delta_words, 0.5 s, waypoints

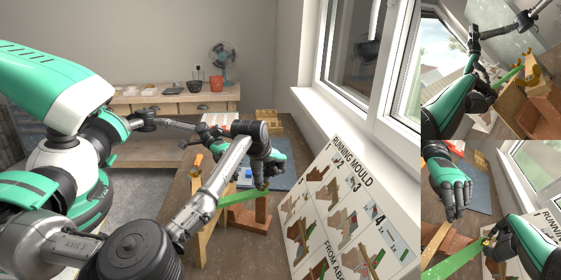R 122 407 620, 1 100 1, 59 -1 81, 12, tips 15 28 124, 15 65 126, 6 44 74, -10 40 66, -22 39 59. L 41 438 703, 33 75 -57, -30 65 69, 0, tips 17 -53 120, 26 -56 127, 7 -52 126, -10 -41 63, -21 -40 56. Base. Camera 1413, -2 40 92, 100 6 0

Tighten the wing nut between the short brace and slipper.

R right 1 down 6 away 3 tipaway 1 cw 10 open 1t500500500i500500500m500500500r500500500l500500500 L down 11 near 1 tipaway 1 tipleft 1t498505502i497507497m500506498r500500500l501500499 B500500500
